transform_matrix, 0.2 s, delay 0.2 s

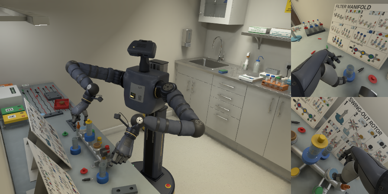R 528 -81 128, 2 0 -100, 99 -11 2, 30, tips 15 16 124, 15 78 125, 6 44 67, -10 40 58, -22 40 53. L 621 279 114, 35 -42 -84, -77 -64 0, 32, tips 15 -15 124, 15 -79 126, 7 -43 74, -10 -40 66, -21 -39 59. Base. Camera 1217 929 793, -73 -57 -38, -63 78 4
right matrix: 0.106 0.994 0.018 0.528 0.994 -0.105 -0.002 -0.081 0.000 0.018 -1.000 0.128; gripper: 0.030; thumb: 0.015 0.016 0.124; index: 0.015 0.078 0.125; middle: 0.006 0.044 0.067; ring: -0.010 0.040 0.058; little: -0.022 0.040 0.053
left matrix: 0.532 -0.771 0.351 0.621 -0.645 -0.637 -0.422 0.279 0.549 -0.002 -0.836 0.114; gripper: 0.032; thumb: 0.015 -0.015 0.124; index: 0.015 -0.079 0.126; middle: 0.007 -0.043 0.074; ring: -0.010 -0.040 0.066; little: -0.021 -0.039 0.059
base: 0.000 0.000 0.000

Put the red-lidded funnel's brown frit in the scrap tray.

right matrix: 0.105 0.994 0.018 0.617 0.994 -0.105 -0.002 -0.033 0.000 0.018 -1.000 0.149; gripper: 0.031; thumb: 0.016 0.015 0.124; middle: 0.006 0.043 0.073; ring: -0.010 0.040 0.063; little: -0.022 0.040 0.057
left matrix: 0.533 -0.771 0.350 0.622 -0.645 -0.637 -0.422 0.279 0.548 -0.001 -0.836 0.113
